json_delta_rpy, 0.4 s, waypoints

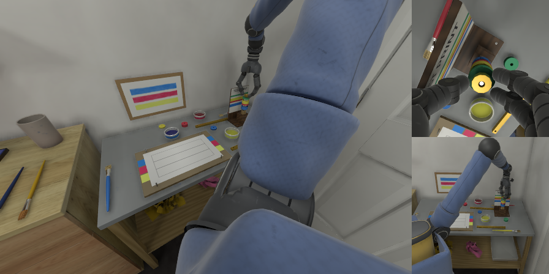R 248 -938 208, 0 1 -100, -99 14 0, 30, tips 0 -27 177, 15 26 179, -15 25 178. Base. Head -63 37. Camera 91 -85 504, 36 -71 -61, -89 -46 0

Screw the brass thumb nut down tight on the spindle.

{"arm": {"position": {"x": -0.2, "y": 0.2, "z": 0.0}, "rotation": {"roll": 0.0, "pitch": -0.1, "yaw": -0.1}, "grip": 0.12, "thumb": {"thumb_x": 0.0, "thumb_y": 6.0, "thumb_z": 0.0}, "index": {"index_x": 0.0, "index_y": -6.0, "index_z": 0.0}, "middle": {"middle_x": 0.0, "middle_y": -6.0, "middle_z": 0.0}}, "base": {"forward": 0.1, "left": 0.0, "turn_left": 0.0}}
